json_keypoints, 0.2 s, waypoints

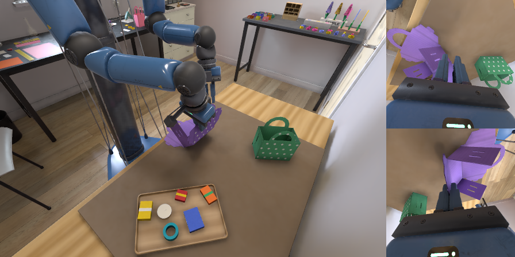R 511 -20 138, -6 35 -94, -100 3 8, 6. L 441 126 133, 32 -19 -93, 82 54 18, 16. Base. Camera 768 -385 552, -45 56 -69, 77 64 2
{"right": {"points": [518.2, -61.9, 250.1, 523.6, -20.9, 136.7, 498.1, -20.1, 138.6]}, "left": {"points": [402.4, 149.0, 244.1, 456.1, 135.9, 136.1, 426.7, 116.8, 129.7]}, "base": [0.0, 0.0, 0.000]}

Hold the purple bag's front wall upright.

{"right": {"points": [520.6, -61.4, 244.6, 530.9, -20.3, 131.5, 504.8, -19.9, 132.3]}, "left": {"points": [457.3, 139.2, 259.7, 495.8, 129.7, 144.8, 459.2, 118.1, 140.0]}, "base": [0.1, -0.1, 0.000]}
